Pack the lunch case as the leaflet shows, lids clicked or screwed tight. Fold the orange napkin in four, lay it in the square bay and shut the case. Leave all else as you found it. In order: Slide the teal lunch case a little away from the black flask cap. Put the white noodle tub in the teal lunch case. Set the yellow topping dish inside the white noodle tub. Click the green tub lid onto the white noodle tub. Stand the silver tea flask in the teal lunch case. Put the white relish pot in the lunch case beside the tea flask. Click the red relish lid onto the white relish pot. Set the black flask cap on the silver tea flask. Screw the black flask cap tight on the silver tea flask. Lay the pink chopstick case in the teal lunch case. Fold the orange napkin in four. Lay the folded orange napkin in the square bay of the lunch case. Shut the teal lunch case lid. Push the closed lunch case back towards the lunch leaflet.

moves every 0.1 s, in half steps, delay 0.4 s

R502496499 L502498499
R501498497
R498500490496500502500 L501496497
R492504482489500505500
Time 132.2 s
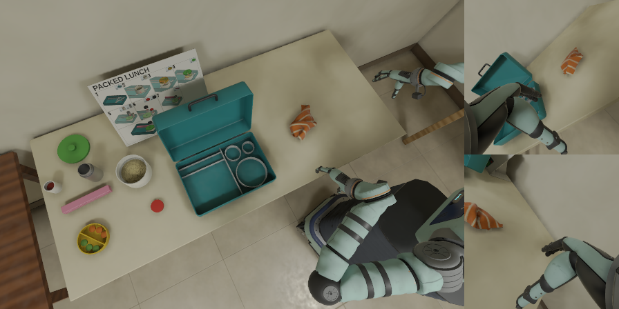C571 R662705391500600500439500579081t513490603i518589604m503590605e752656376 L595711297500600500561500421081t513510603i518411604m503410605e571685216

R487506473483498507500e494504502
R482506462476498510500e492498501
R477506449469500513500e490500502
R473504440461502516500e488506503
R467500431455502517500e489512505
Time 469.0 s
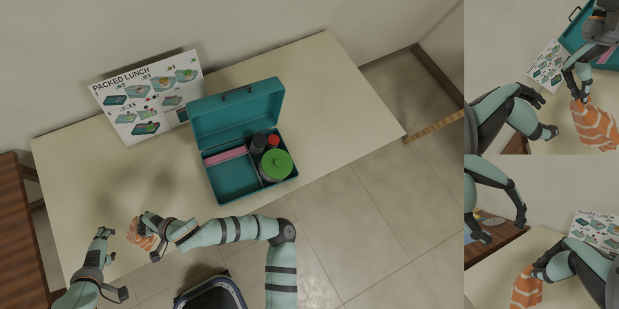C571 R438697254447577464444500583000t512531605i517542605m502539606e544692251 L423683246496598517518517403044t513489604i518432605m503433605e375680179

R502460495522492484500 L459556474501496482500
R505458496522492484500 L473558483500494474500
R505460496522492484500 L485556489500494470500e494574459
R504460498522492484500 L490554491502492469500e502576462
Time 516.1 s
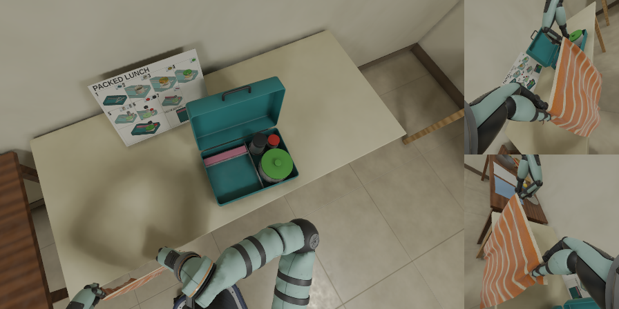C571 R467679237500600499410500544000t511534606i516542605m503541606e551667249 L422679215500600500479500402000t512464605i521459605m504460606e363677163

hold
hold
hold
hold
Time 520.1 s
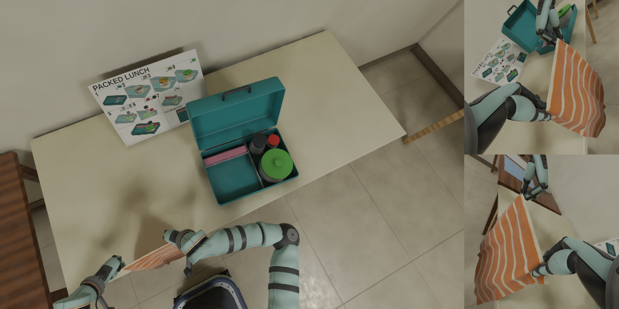C571 R459726251504600498408504539000t511534606i516542605m503541606e549705247 L415726229500600495474496404000t512464605i521459605m504460607e373722159

R463504578503506501500 L462504576503494501500
R461504577503506501500 L462504576503494501500
R461504577503506501500 L462502576504494500500
R465500573503506501500 L464500574504494500500
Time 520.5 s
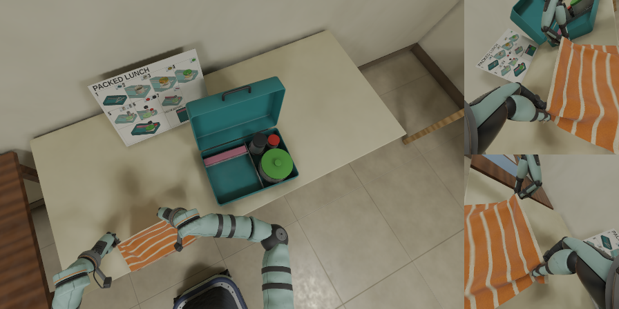C571 R451732269500600499411501545000t511534606i516542605m503541606e541709247 L406732247501600498480499402000t512464605i521459605m504460607e380725166

R475488549503506503500 L476488551503494503500
R491476519 L491476519
R512484476503500501500 L512484476
R528500438503498501500 L531500439503502501500
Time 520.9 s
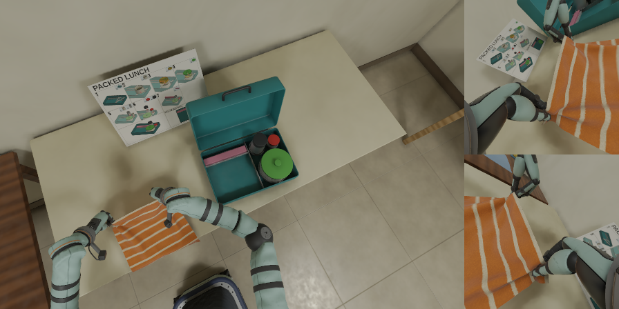C571 R442735287501600499413501549000t511534606i516542605m503541606e528708248 L397735265501600498484498401000t512464605i521459605m504460607e385719176

R538512424503496501500 L538510424502504499500
R538516424500494500500 L536514424499506498500
R529512440 L529514440
R521508457497498499500 L519508457499502498500
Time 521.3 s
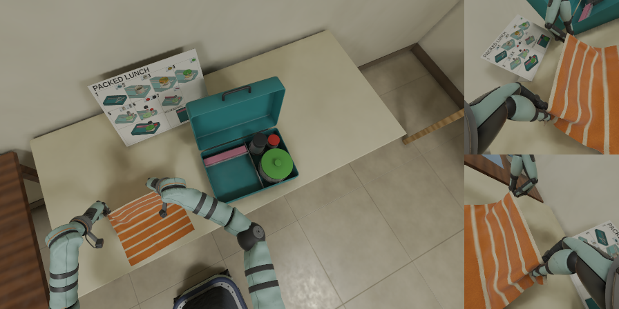C571 R440733292500600500414500551000t511534606i516542605m503541606e525706248 L395733270500600499486499401000t512464605i521459605m504460607e387716179

R513504473497498499500 L513502473499502498500
R507500486 L507500486
R503498492 L503498492
L502498495
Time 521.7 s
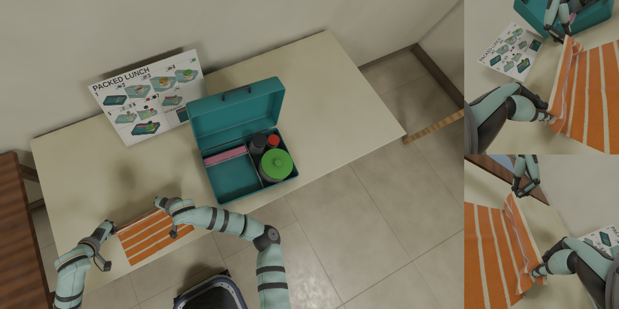C571 R447737276499600501412499548000t511534606i516542605m503541606e537712247 L402737254499600500483500401000t512464605i521459605m504460607e383726168

hold
hold
hold
R508512482502492504500 L510510478503500501500
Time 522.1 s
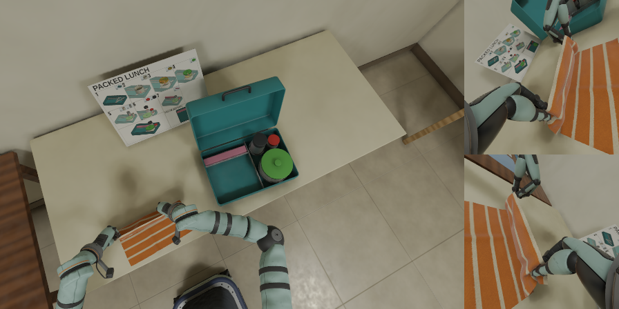C571 R449738273500600500412500547000t511534606i516542605m503541606e540712246 L404738251500600500482500402000t512464605i521459605m504460607e382728165

R516526465502486506500 L521524457506500500500e507540460
R522532458503484507500 L525530446508502499500
R523534456504484509500 L524534444510502498500
R522534458504486509500 L523536451510502498500
R520532464504490509500 L522532458508502499500
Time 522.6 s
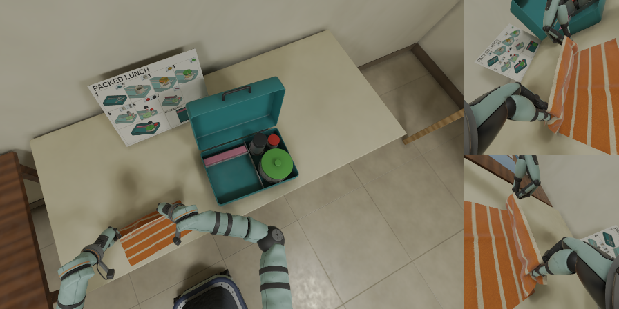C571 R450739271499600501411499545000t511534606i516542605m503541606e541714245 L405739249500600501482501402000t512464605i521459605m504460607e382729163

R517530469501492508500 L518530464507504497500
R515528474500494506500e522532474 L514528472506504498500
R510524483502498504500 L508524484504502498500
R503518492 L503518492
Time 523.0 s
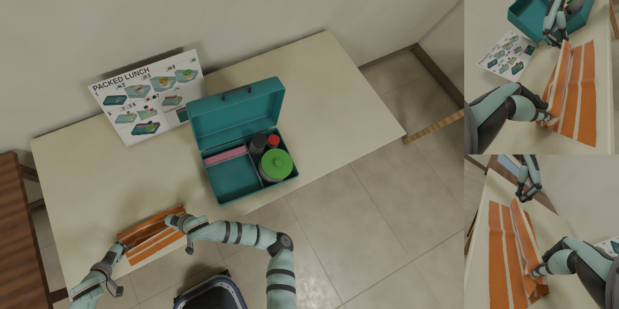C571 R454747262492600503406491534000t511534606i516542605m503541606e550721240 L410747238501600509481509402000t512464605i521459605m504460606e383739150

R501510497 L501512497
R502504499 L501506497
R501502497 L501500497
hold
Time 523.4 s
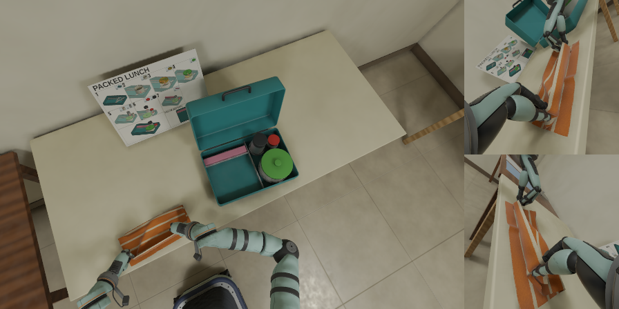C571 R457754257487599505406486530000t511534606i516541605m503541606e556728234 L414754232503599513479514403000t512464605i521459605m504460606e386745141

hold
hold
Rt503516495i500491497m500496498 Lt502487495i496508496m500504497
Rt502503499i502505501m500506500 Lt501500499i497497500m499493500
